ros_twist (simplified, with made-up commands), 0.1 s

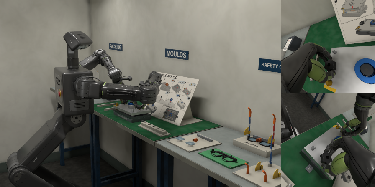R 417 -38 90, 0 2 -100, -44 90 2, 31, tips 14 23 124, 24 70 126, 6 69 125, -10 43 56, -22 42 50. L 386 158 88, -1 -1 -100, -72 -69 1, 32, tips 15 -22 124, 24 -69 125, 6 -69 125, -10 -43 56, -22 -42 51. Base. Camera -385 -1927 600, 38 90 -20, 92 -39 -1

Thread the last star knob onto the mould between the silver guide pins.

right_twist: {linear: {x: 0.002, y: 0.002, z: -0.017}, angular: {x: 0.00, y: 0.00, z: 0.00}}
right_gripper: {position: 0.016}
right_thumb: {thumb_x: 0.000, thumb_y: 0.000, thumb_z: 0.000}
right_index: {index_x: 0.000, index_y: 0.000, index_z: 0.000}
right_middle: {middle_x: 0.000, middle_y: 0.000, middle_z: 0.000}
right_ring: {ring_x: 0.000, ring_y: 0.000, ring_z: 0.000}
right_little: {little_x: 0.000, little_y: 0.000, little_z: 0.000}
left_twist: {linear: {x: 0.000, y: 0.000, z: 0.000}, angular: {x: 0.00, y: 0.00, z: 0.00}}
left_gripper: {position: 0.017}
left_thumb: {thumb_x: 0.000, thumb_y: 0.000, thumb_z: 0.000}
left_index: {index_x: 0.000, index_y: 0.000, index_z: 0.000}
left_middle: {middle_x: 0.000, middle_y: 0.000, middle_z: 0.000}
left_ring: {ring_x: 0.000, ring_y: 0.000, ring_z: 0.000}
left_little: {little_x: 0.000, little_y: 0.000, little_z: 0.000}
cmd_vel: {linear: {x: 0.000, y: 0.000}, angular: {z: 0.00}}
